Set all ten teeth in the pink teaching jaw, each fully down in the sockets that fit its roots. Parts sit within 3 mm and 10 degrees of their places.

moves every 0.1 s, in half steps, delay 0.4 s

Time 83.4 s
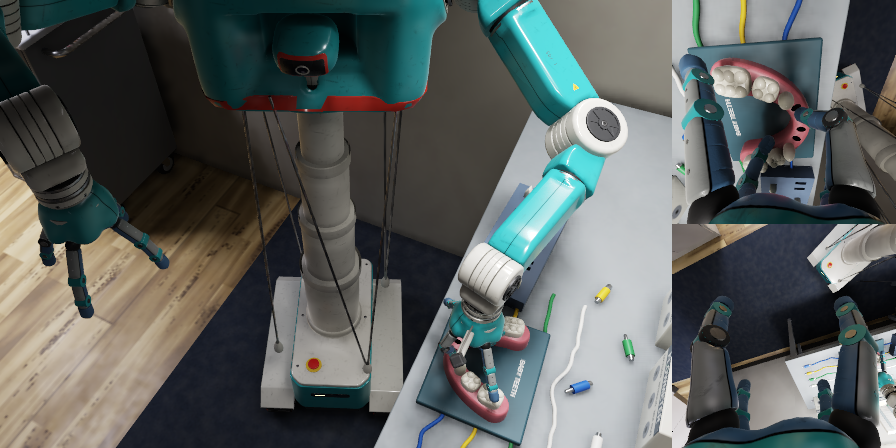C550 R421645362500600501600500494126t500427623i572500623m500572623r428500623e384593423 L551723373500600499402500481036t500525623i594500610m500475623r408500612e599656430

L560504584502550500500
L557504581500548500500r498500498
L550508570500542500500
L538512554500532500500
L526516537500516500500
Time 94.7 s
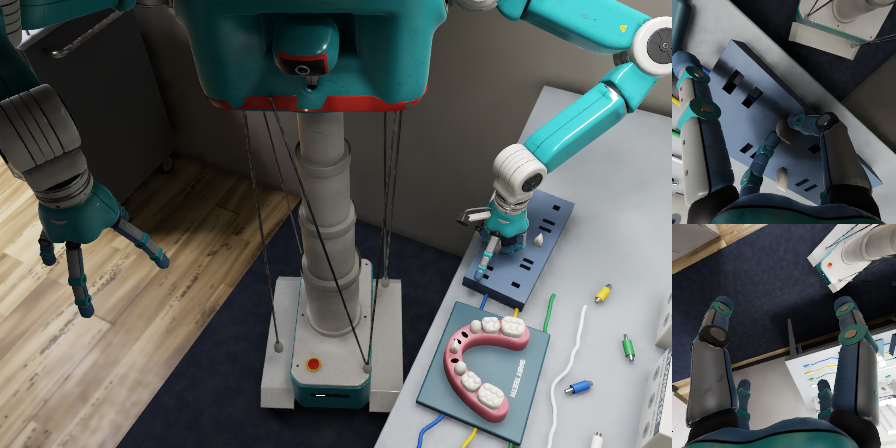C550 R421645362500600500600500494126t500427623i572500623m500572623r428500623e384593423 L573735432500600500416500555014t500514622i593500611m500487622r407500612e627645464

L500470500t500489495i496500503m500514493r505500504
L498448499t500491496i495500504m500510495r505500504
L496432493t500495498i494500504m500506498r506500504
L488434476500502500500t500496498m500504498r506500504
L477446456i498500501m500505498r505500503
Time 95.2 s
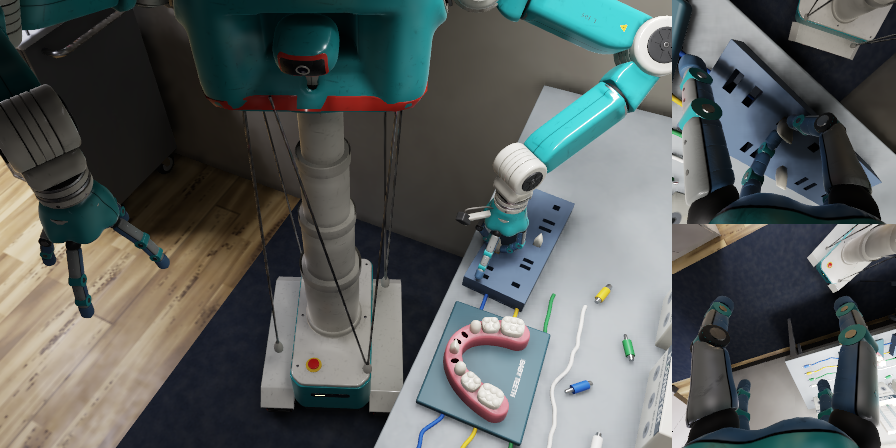C550 R421645362500600501600500494126t500427623i572500623m500572623r428500623e384593423 L573733432500600500416500555011t500513622i591500613m500489621r409500612e627643464

L465468434500502500500i498500501r505500503
L458486420502504500500i498500501
L451496411
L450500407500504500500
L451502409i498500501
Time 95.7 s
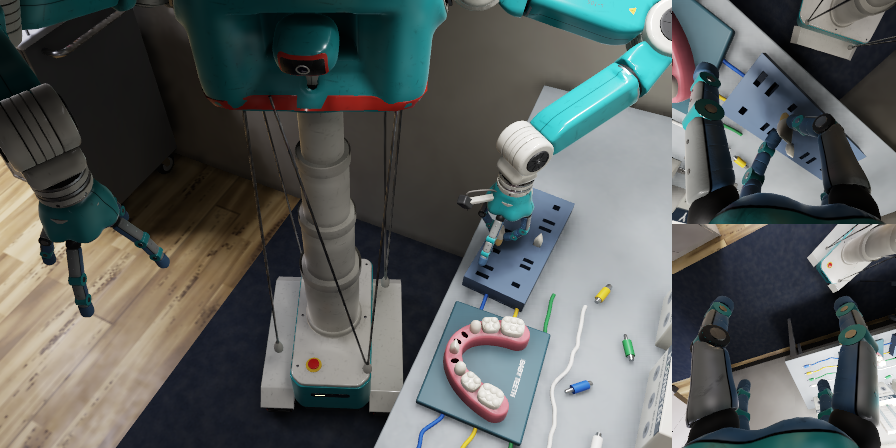C550 R421645362500600500600500494126t500427623i572500623m500572623r428500623e384593423 L570717425500600500417500556012t500513622i585500617m500488622r416500618e626638457

L453500411498504500500
L453500411
L454504414498502499500
L462514431500502498500
L471524448500502500500
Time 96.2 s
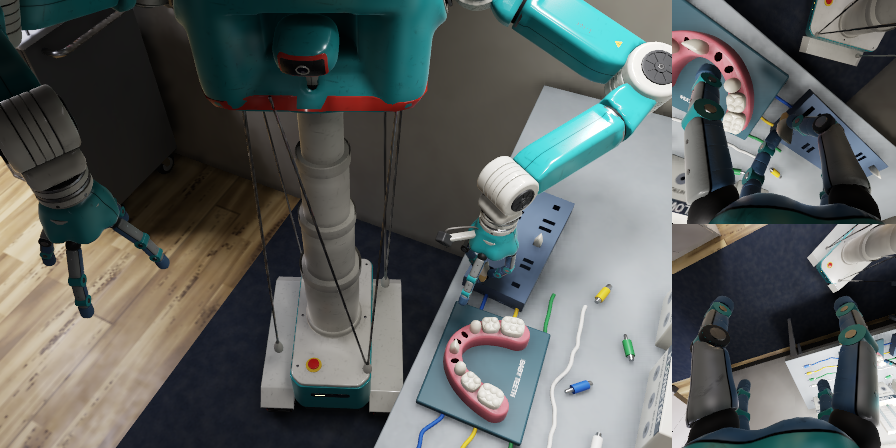C550 R421645362500600500600500494126t500427623i572500623m500572623r428500623e384593423 L557716400500600501419499558012t500513622i582500619m500488622r419500619e613648438

L485530471t500495498i499500501m500508496r501500500
L493530489t500496498m500506497
L498524499i499500500
L500516500
L500510502498500500500r499500500
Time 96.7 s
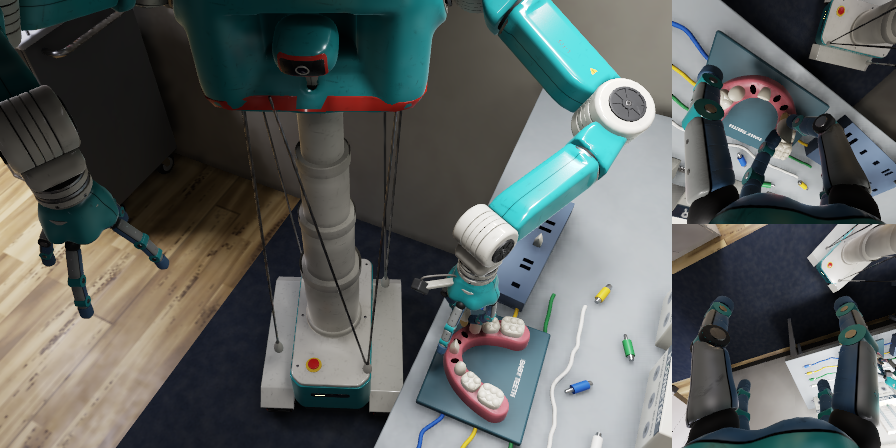C550 R421645362500600500600500494126t500427623i572500623m500572623r428500623e384593423 L547719381500600501420500560012t500513622i581500619m500488622r419500619e599652427

hold
hold
hold
hold
hold
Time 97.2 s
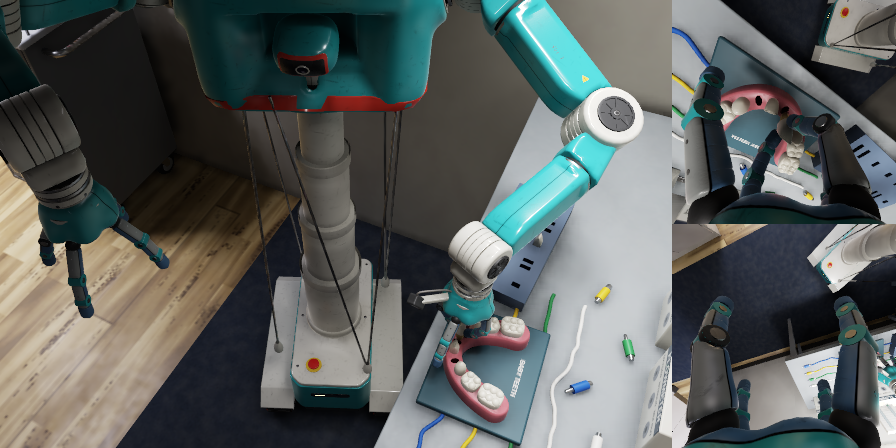C550 R421645362500600501600500494126t500427623i572500623m500572623r428500623e384593423 L546724380500600500420500560012t500513622i580500619m500488622r419500619e598654427

L499504502
L497508503
L497512503
L499512502
L500512502
L500512500
L500512500
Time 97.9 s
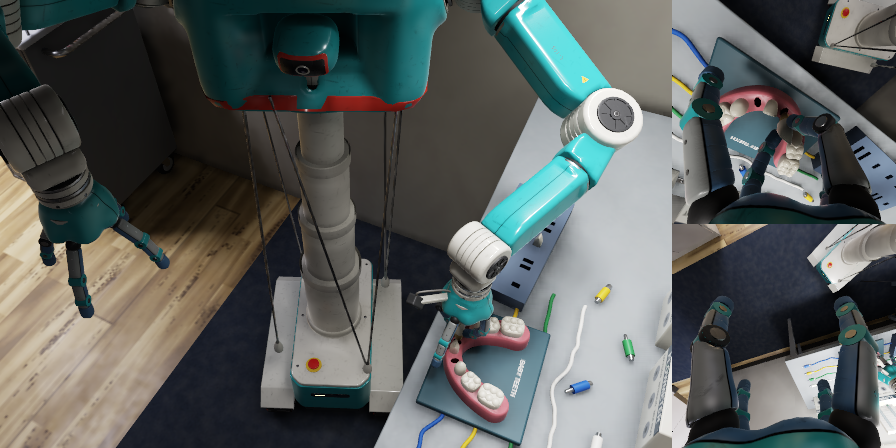C550 R421645362500600501600500494126t500427623i572500623m500572623r428500623e384593423 L546725380500600500420500560012t500513622i580500619m500488622r419500619e597655427

L500512502
L500512502
L500512502
L500512502
L500512502
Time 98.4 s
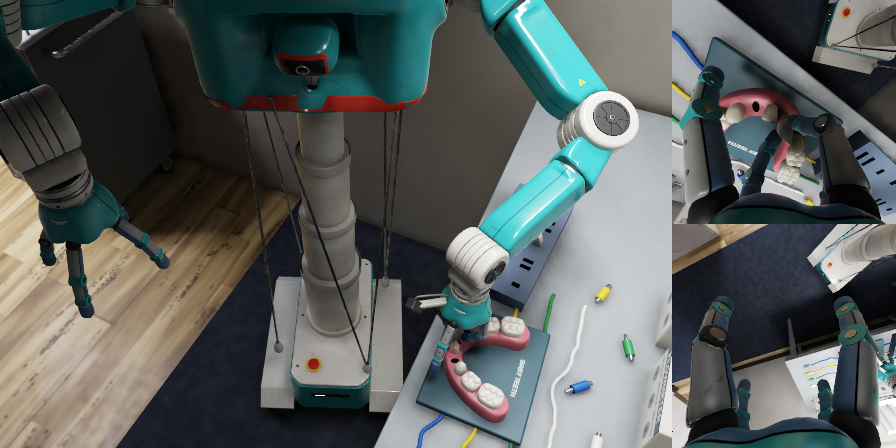C550 R421645362500600501600500494126t500427623i572500623m500572623r428500623e384593423 L546728380500600500420500560012t500513622i580500619m500488622r419500619e596656428

L500512502
L499512502
L499512502
L499510502
hold
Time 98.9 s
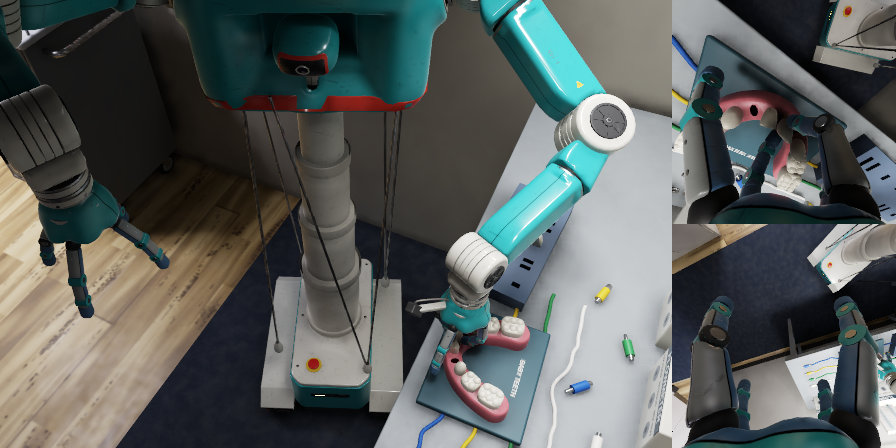C550 R421645362500600501600500494126t500427623i572500623m500572623r428500623e384593423 L546731380500600500420500560012t500513622i580500619m500488622r419500619e595657428

Lm500508496r501500500
Lt500495498i498500501m500510495r502500501
Lt500494497i497500502m500512494r503500501
L500502502t500493497m500512494r504500502
Li497500502
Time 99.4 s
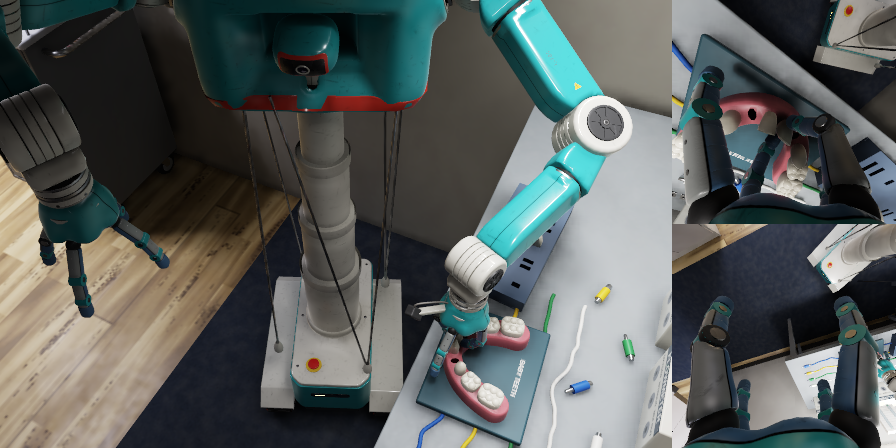C550 R421645362500600500600500494126t500427623i572500623m500572623r428500623e384593423 L546732380500600500420500560011t500512622i580500619m500488622r420500620e595658428

hold
Li498500501
L500502502
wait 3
Lt500495498m500509496
Lt500499499m500503499
Lt500501500m500499500
Lt500502500m500498500
Lt500502500m500498500
hold
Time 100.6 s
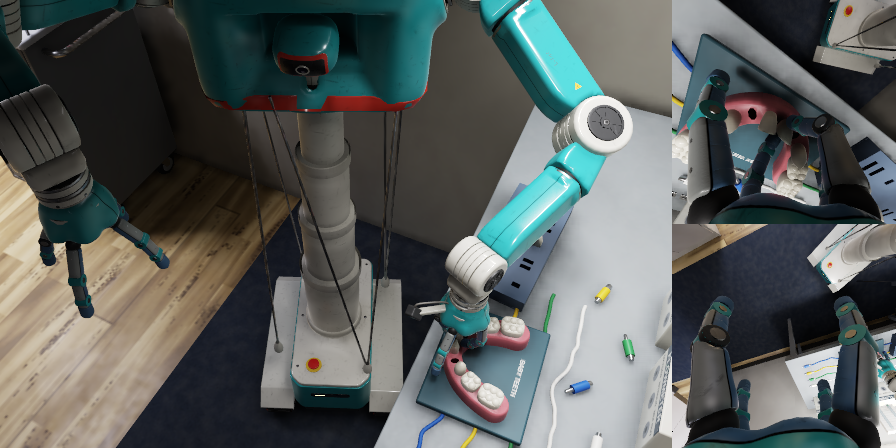C550 R421645362500600500600500494126t500427623i572500623m500572623r428500623e384593423 L546732380500600500420500560011t500513622i576500622m500488622r424500622e595658428

hold
Lt500501500i506500497m500499500r494500497
L500498502t500505500i512500493m500494500r488500493
L499486502t500507501m500492501r484500490
L501472506i511500493
L508462517i510500493r491500493
L518462533i508500494r494500495
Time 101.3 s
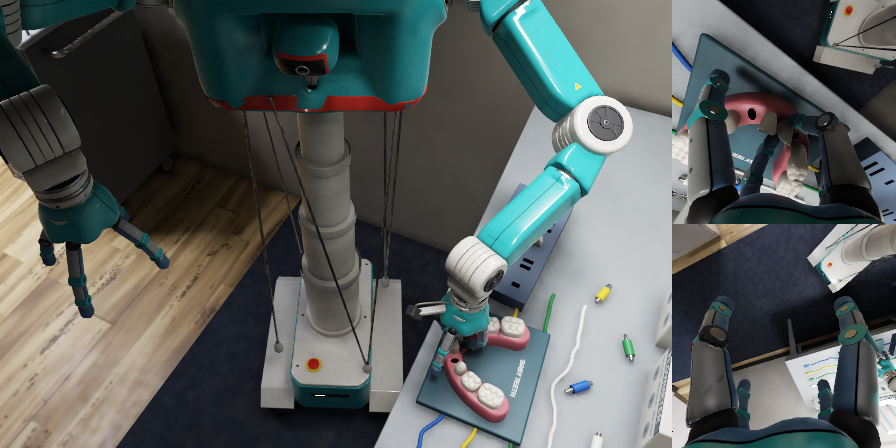C550 R421645362500600501600500494126t500427623i572500623m500572623r428500623e384593423 L546732380500600500420500560017t500516622i578500621m500485622r422500621e595658428

L532474556500498500500i506500495
L543488576
L550496587500498500500
L551500588
L551502590502498500500
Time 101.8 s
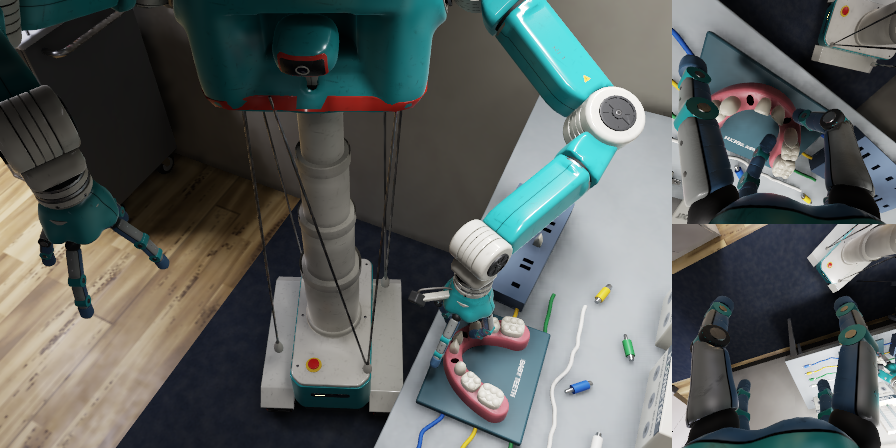C550 R421645362500600501600500494126t500427623i572500623m500572623r428500623e384593423 L549724385500600500420500560031t500522623i594500611m500478623r406500610e603653432

L551504590
L551502590500498500500
L551502590500498500500
L554502592500496502500
L551504590
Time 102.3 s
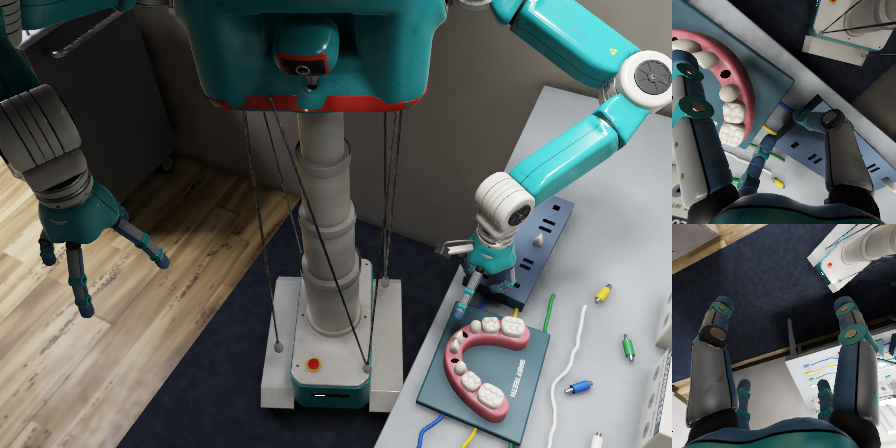C550 R421645362500600501600500494126t500427623i572500623m500572623r428500623e384593423 L562723408500600500419500558031t500522623i596500609m500478623r404500609e620646448

L551504588500498500500
L551502590
L553502590500498500500
L551502590
L551504590502498500500
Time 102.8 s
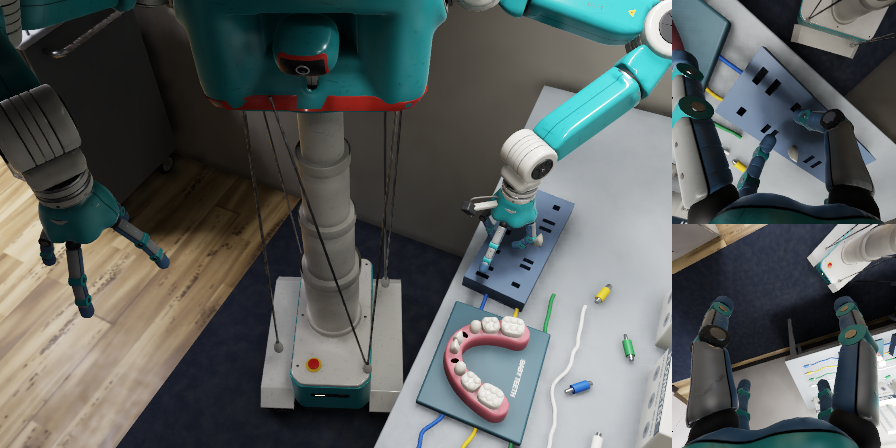C550 R421645362500600501600500494126t500427623i572500623m500572623r428500623e384593423 L576723433500600500418500557031t500522623i596500609m500478623r404500609e630633467

L550504585502498500500
L543508574500498500500
L533512560500498500500
L523518542
L514520525
